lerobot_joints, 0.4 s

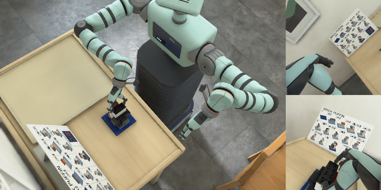R joints 84 34 -67 112 71 -94 136, 477 71 995, 2 42 -91, 100 -5 0, 37, tips 14 5 95, 13 72 96, 5 38 53. L joints 18 103 30 110 134 -109 66, 399 395 1218, 0 0 -100, -100 0 0, 81, tips 13 10 103, 18 -89 104, 3 -90 105. Torso joints 239. Base. Camera 876 514 2324, -36 -28 -89, -72 69 7
{"right_j1.pos": 84.3, "right_j2.pos": 33.6, "right_j3.pos": -67.4, "right_j4.pos": 111.9, "right_j5.pos": 71.4, "right_j6.pos": -93.9, "right_j7.pos": 136.3, "right_grip.pos": 46, "right_thumb_x.pos": 14.2, "right_thumb_y.pos": 5.3, "right_thumb_z.pos": 95.3, "right_index_x.pos": 13.4, "right_index_y.pos": 71.9, "right_index_z.pos": 95.5, "right_middle_x.pos": 5.4, "right_middle_y.pos": 38.1, "right_middle_z.pos": 53.1, "left_j1.pos": 18.2, "left_j2.pos": 102.6, "left_j3.pos": 29.9, "left_j4.pos": 110.5, "left_j5.pos": 133.7, "left_j6.pos": -109.0, "left_j7.pos": 65.8, "left_grip.pos": 100, "left_thumb_x.pos": 12.7, "left_thumb_y.pos": 10.3, "left_thumb_z.pos": 103.3, "left_index_x.pos": 17.8, "left_index_y.pos": -89.0, "left_index_z.pos": 104.3, "left_middle_x.pos": 3.5, "left_middle_y.pos": -89.5, "left_middle_z.pos": 105.3, "t1.pos": 239.4, "forward.pos": 0.0, "left.pos": 0.0, "turn_left.pos": 0.0}

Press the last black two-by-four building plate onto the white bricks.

{"right_j1.pos": 86.9, "right_j2.pos": 34.3, "right_j3.pos": -65.9, "right_j4.pos": 112.0, "right_j5.pos": 75.5, "right_j6.pos": -95.4, "right_j7.pos": 136.5, "right_grip.pos": 58, "right_thumb_x.pos": 13.8, "right_thumb_y.pos": -0.8, "right_thumb_z.pos": 103.5, "right_index_x.pos": 13.3, "right_index_y.pos": 80.3, "right_index_z.pos": 105.0, "right_middle_x.pos": 5.4, "right_middle_y.pos": 36.6, "right_middle_z.pos": 58.2, "left_j1.pos": 18.2, "left_j2.pos": 102.6, "left_j3.pos": 29.9, "left_j4.pos": 110.5, "left_j5.pos": 133.7, "left_j6.pos": -109.0, "left_j7.pos": 65.9, "left_grip.pos": 100, "left_thumb_x.pos": 12.7, "left_thumb_y.pos": 10.3, "left_thumb_z.pos": 103.3, "left_index_x.pos": 17.8, "left_index_y.pos": -89.0, "left_index_z.pos": 104.3, "left_middle_x.pos": 3.5, "left_middle_y.pos": -89.5, "left_middle_z.pos": 105.3, "t1.pos": 239.5, "forward.pos": 0.0, "left.pos": 0.1, "turn_left.pos": 0.0}
